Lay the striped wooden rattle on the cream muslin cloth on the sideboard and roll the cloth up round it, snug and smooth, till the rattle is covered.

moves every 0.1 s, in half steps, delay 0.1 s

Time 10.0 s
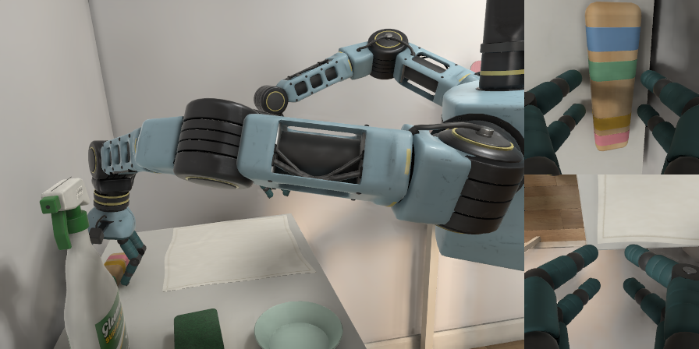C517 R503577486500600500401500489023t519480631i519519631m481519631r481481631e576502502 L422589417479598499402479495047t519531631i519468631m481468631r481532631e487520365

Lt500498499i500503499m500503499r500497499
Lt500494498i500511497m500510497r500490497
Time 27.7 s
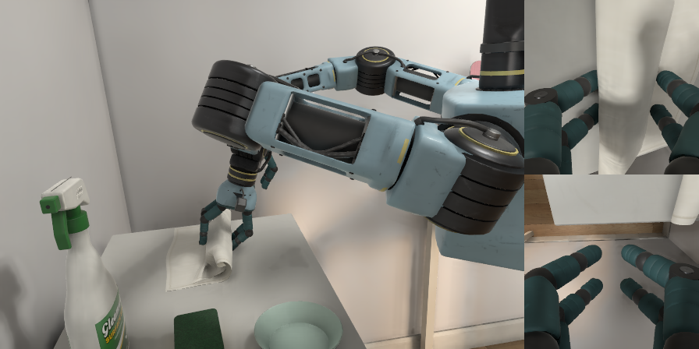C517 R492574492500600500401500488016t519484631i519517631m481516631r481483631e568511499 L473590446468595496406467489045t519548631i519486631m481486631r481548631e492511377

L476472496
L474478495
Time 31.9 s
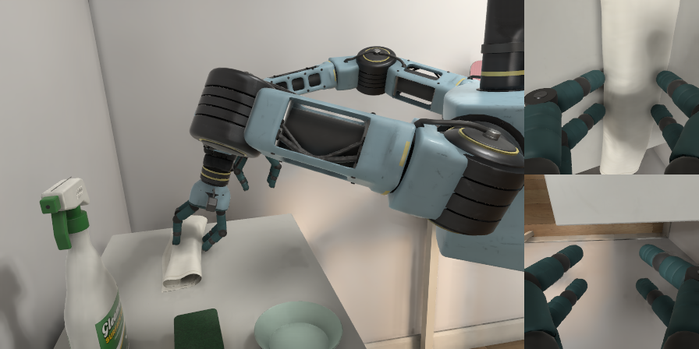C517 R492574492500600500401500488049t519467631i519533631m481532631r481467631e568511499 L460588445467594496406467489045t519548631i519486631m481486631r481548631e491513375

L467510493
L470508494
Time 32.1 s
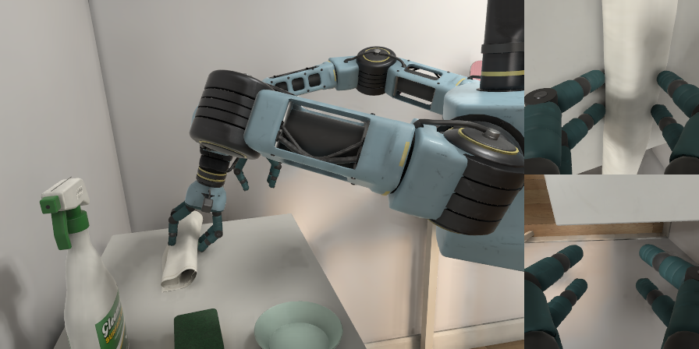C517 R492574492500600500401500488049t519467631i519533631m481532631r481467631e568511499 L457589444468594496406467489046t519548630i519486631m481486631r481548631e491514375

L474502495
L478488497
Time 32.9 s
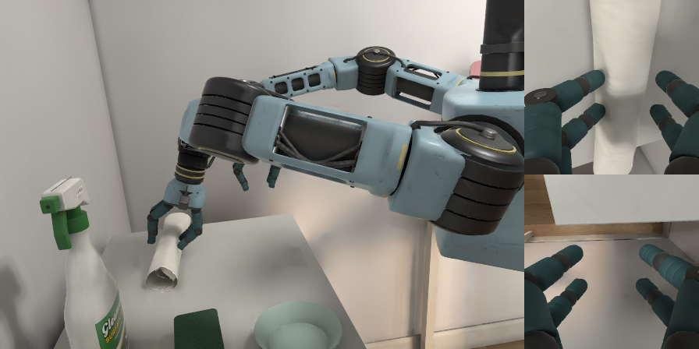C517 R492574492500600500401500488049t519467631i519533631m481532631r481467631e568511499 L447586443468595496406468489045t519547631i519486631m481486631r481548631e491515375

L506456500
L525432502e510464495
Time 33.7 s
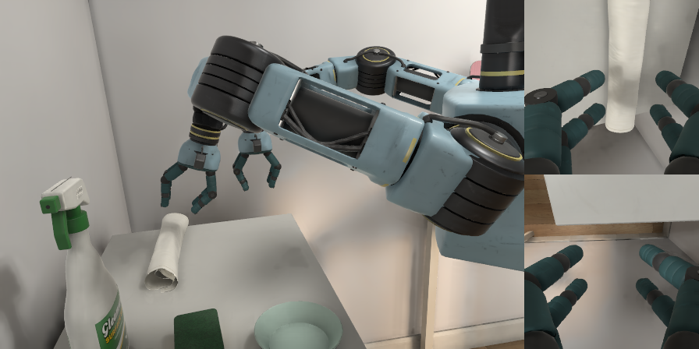C517 R492574492500600500401500488049t519467631i519533631m481532631r481467631e568510499 L459566445467594496406467489045t519547631i519486631m481486631r481548631e494503372

L531488502
hold
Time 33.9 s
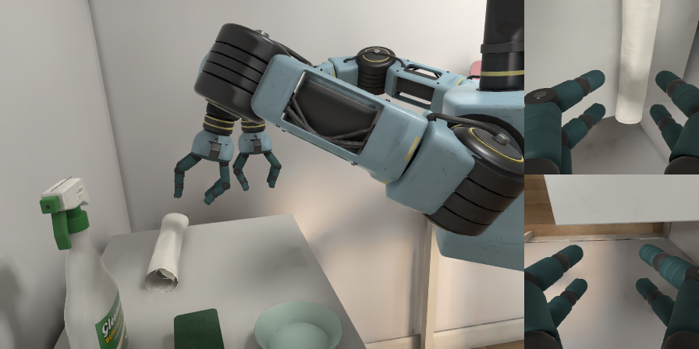C517 R492574492500600500401500488049t519467631i519533631m481532631r481467631e568511499 L465562445467594496406467489045t519547631i519486631m481486631r481547631e495501372

hold
hold
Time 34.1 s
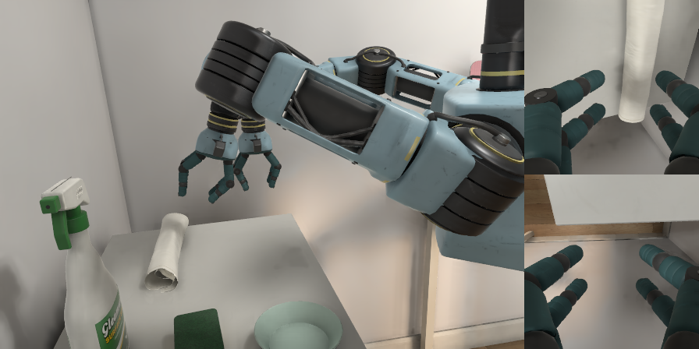C517 R492574492500600500401500488049t519467631i519533631m481532631r481467631e568511499 L467562445468595496406467489045t519547631i519486631m481486631r481547631e496501372

L503498499
hold
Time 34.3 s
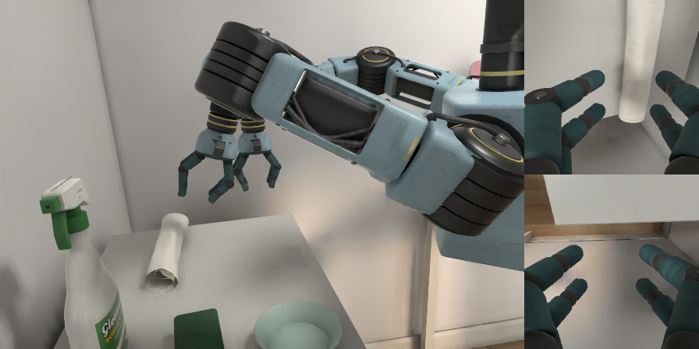C517 R492574492500600500401500488049t519467631i519533631m481532631r481467631e568511499 L466562445468595496406468489045t519547631i519486631m481486631r481547631e496501372

hold
hold
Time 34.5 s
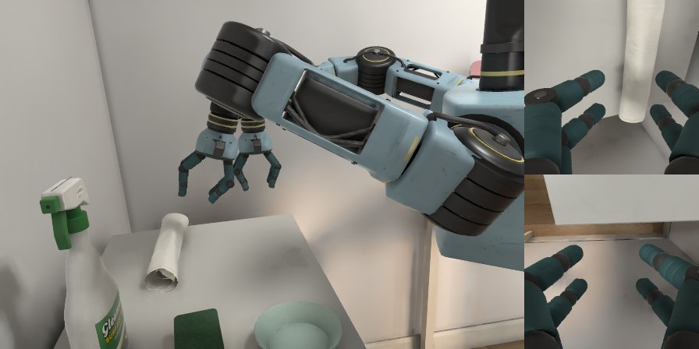C517 R492574492500600500401500488049t519467631i519533631m481532631r481467631e568510499 L467562445468595496406468489045t519547631i519486631m481486631r481547631e496501372

hold
hold
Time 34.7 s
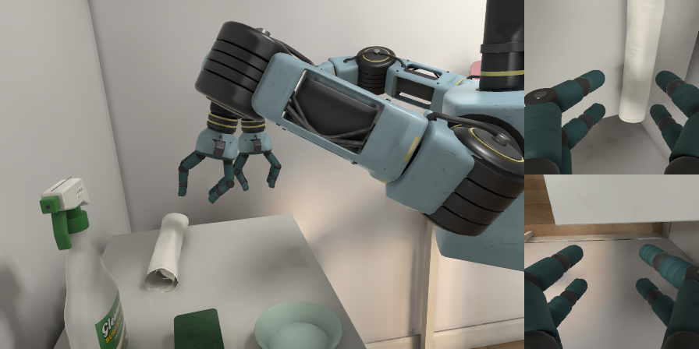C517 R492574492500600500401500488049t519467631i519533631m481532631r481467631e568510499 L467562445468595496406468489045t519547631i519486631m481486631r481547631e496501372

hold
hold
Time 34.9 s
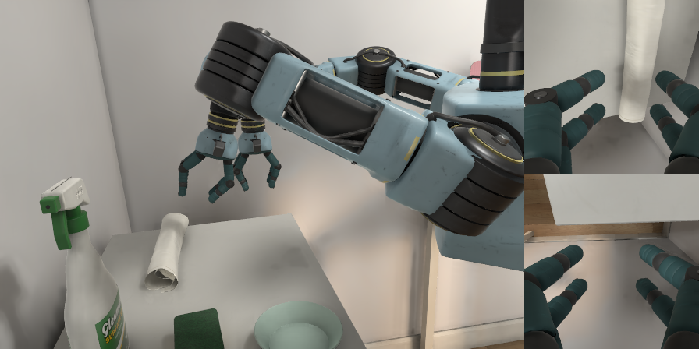C517 R492574492500600500401500488049t519467631i519533631m481532631r481467631e568510499 L467562445468595496406468489045t519547631i519486631m481486631r481547631e496501372

done
